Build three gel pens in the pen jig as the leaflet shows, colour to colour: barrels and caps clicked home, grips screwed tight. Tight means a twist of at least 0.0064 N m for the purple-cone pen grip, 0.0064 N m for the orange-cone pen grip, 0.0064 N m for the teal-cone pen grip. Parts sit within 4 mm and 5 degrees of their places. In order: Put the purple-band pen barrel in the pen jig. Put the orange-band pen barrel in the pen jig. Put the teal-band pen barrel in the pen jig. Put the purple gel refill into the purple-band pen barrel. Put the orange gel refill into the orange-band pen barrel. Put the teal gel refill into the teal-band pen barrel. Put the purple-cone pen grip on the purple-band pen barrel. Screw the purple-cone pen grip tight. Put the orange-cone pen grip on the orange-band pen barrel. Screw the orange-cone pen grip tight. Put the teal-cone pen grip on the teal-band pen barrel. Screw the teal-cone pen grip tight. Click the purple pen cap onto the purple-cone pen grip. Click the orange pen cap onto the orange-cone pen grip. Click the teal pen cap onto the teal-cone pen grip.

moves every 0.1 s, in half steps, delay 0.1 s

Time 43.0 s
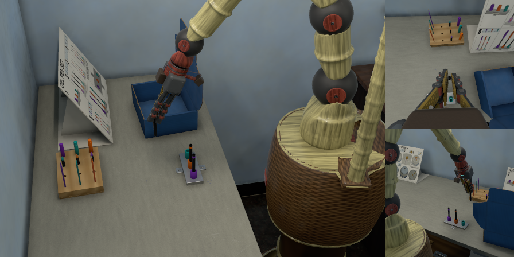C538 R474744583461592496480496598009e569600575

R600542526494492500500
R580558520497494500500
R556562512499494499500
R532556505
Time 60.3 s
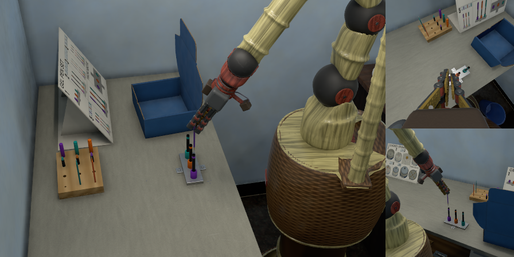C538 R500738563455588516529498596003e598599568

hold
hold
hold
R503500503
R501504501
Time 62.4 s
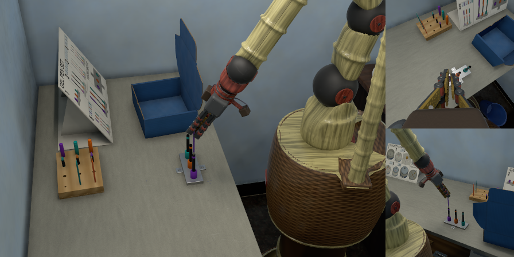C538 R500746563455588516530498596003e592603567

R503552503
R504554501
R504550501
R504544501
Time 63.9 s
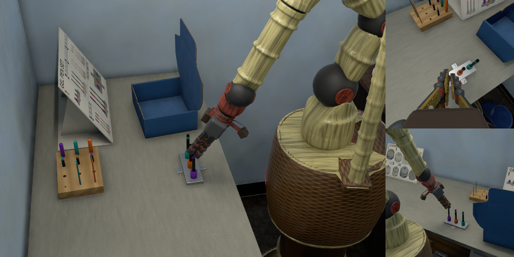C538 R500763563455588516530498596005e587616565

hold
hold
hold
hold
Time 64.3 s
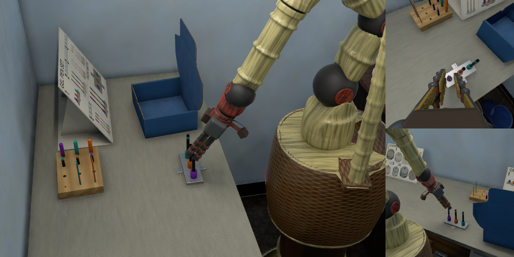C538 R499764563455588516530498596022e586616565

hold
R503478503
R503458503
R501434501
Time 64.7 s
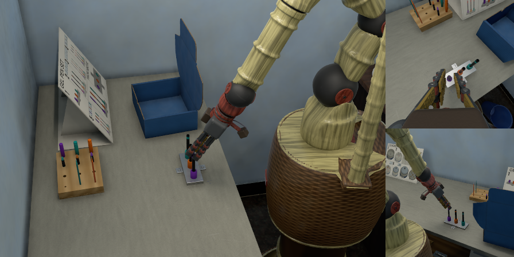C538 R499761563454588516529498596022e588613566

R500424500
R486416497500498500500
R470420495499496499500
R441428493496492499500
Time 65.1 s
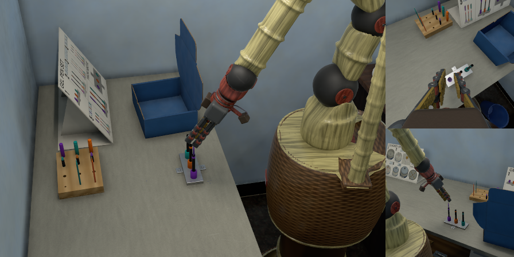C538 R498745563454588515528498596022e592602567

R415438490494488497500
R397454491493484498500
R391468491492482500500
R391480494494482503500
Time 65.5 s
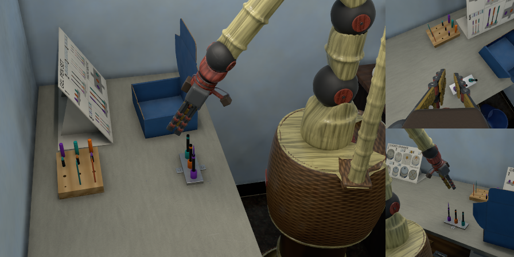C538 R480735560455589507519502598022e580598566

R390488495497484506500
R390500492501484504500
R390508492504484504500
R390514492506486503500
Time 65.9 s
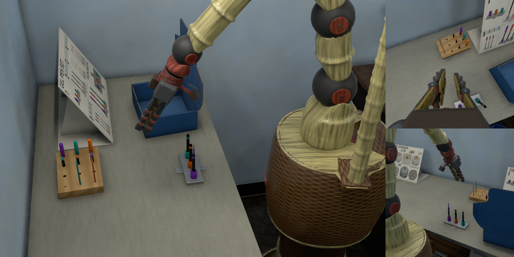C538 R457734557454589500508504600022e562602565

R393520492506486503500
R397528491504486501500
R403538491503486500500
R418550493501488501500
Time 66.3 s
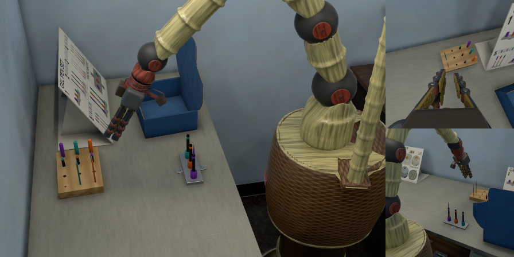C538 R434739555454589499498500600022e543612564

R436556495500490503500
R465550498
R486536500
R500518500
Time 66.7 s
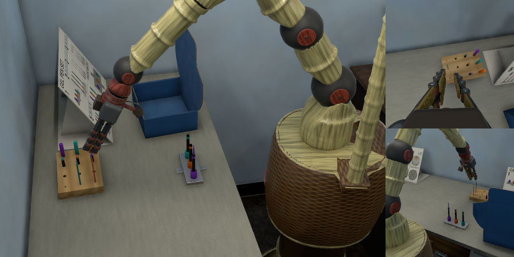C538 R421751553454589496492500600022e532620563

hold
R504496501500498500500
hold
hold
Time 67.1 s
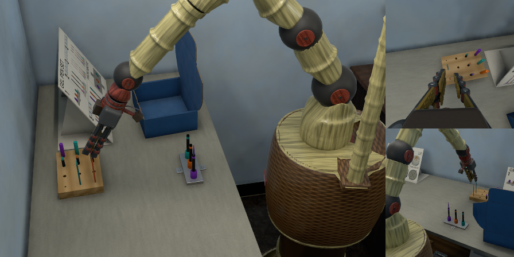C538 R421752553454589496491500600022e531620563

R501510501
R501520501
R503532500
R501538501
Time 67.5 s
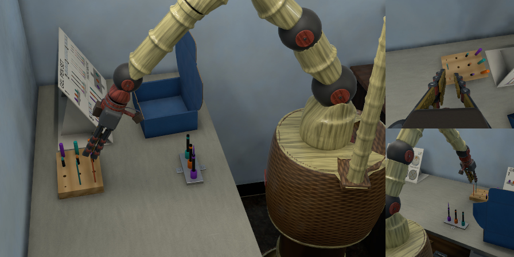C538 R421755553454589496491500600022e529622563

R504542501
R503538503
R503532503
R503524503
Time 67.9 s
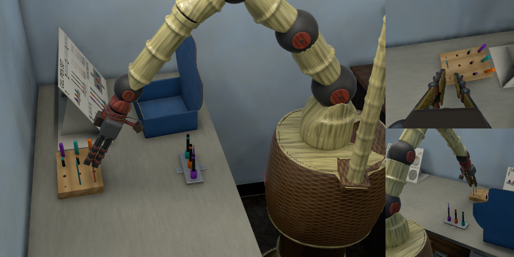C538 R421764553454589496491500600022e525627562

R504514501
hold
hold
R501494501500500500478
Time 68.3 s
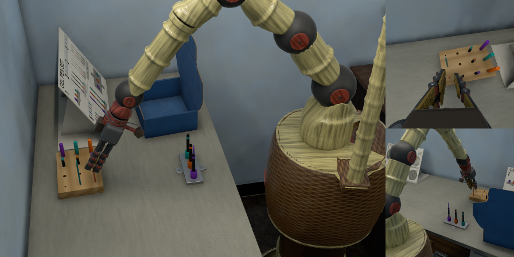C538 R421767553454589496491500600022e524628562

hold
hold
hold
hold
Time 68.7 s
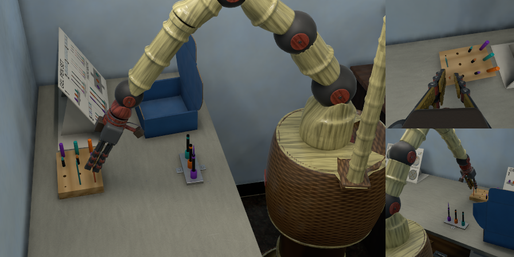C538 R421767553454589496491500600021e524628562

hold
hold
hold
hold
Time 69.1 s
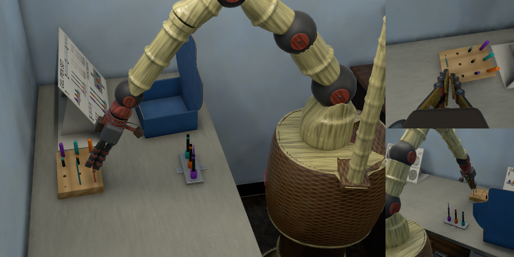C538 R421767553454589496491500600004e524628562

hold
hold
hold
R503480500
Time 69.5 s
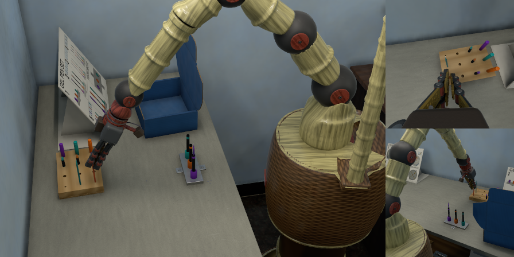C538 R421767553454589496491500600003e524628562

R503462500
R506444503
R513436504
R531426509500498500500
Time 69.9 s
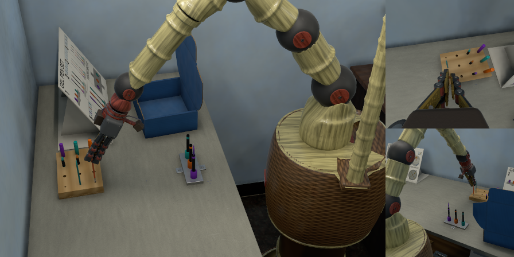C538 R422758553454589496491500600003e529623563

R551418515500494500500
R572416522500492500500
R584420527501492501500
R593430527503494500500
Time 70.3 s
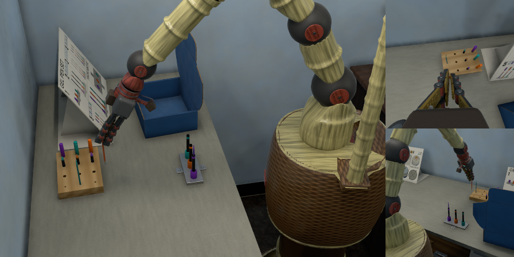C538 R435741557453588494487499599003e546610566

R596438527504494499500
R598448530506492497500e585458507
R601454533507490496500e586462509
R604458533506490494500e589468506
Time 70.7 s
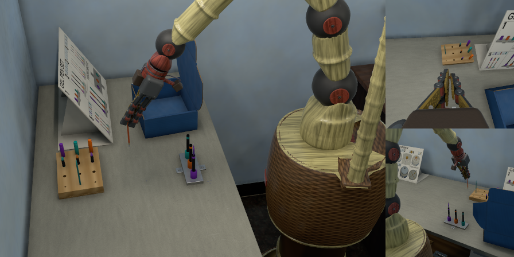C538 R455730563453588495481495598003e567600568

R608466534503490494500e592474506
R611474534500488497500e589480506
R611486534497486497500
R610504533494486497500
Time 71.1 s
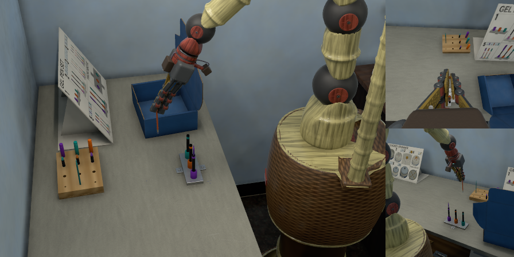C538 R478725570455589491473495596003e588595570

R606522532493486498500e561504500
R587542527496490499500
R565556521499492499500
R537552512
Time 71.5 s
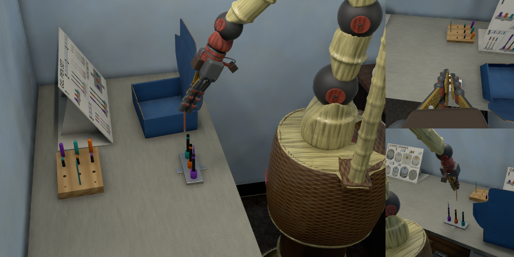C538 R495732576456589485465499594003e596597570

R517540506
R506522503
hold
hold
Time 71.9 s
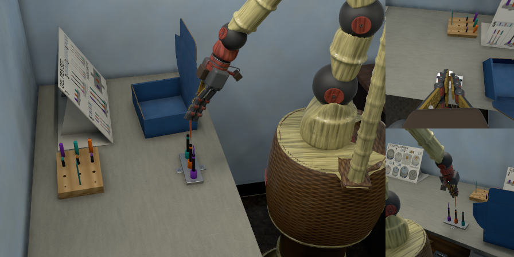C538 R497739577457589485464499593003e593598571

hold
hold
R501500499
R503504497
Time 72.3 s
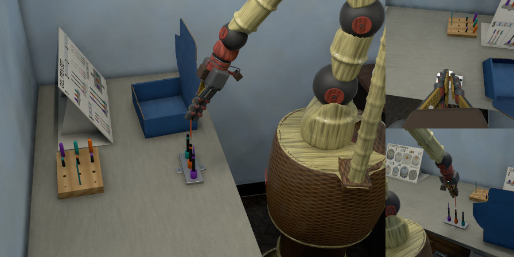C538 R497738576457589485464499593003e593598571

R504504496501500501500
R503504497
R504506499501500501500
R503506500
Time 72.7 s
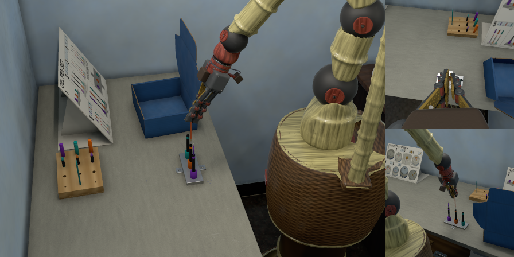C538 R497740576456589485464498593003e592598571

R501506501
R501508501
R504508501
R504506501
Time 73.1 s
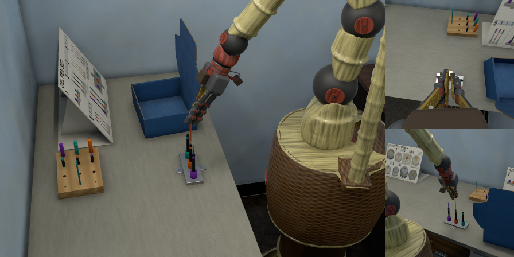C538 R497742576456589486464498593003e591599572

R501502501
hold
hold
hold
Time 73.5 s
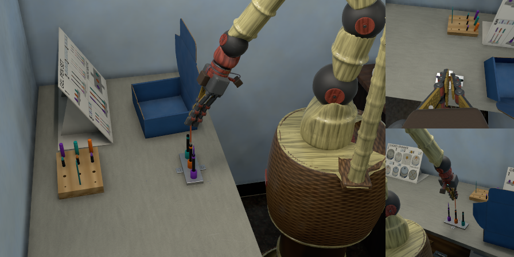C538 R497743576456589486464497593003e590600572

R504514501
R504532501
R503546500
R501550501
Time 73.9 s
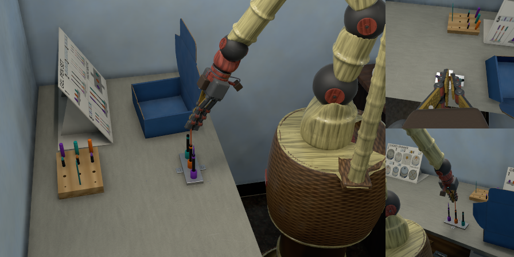C538 R497749576456589485464498593003e587603573

R503554503
R504552501
R504544501
R503532500
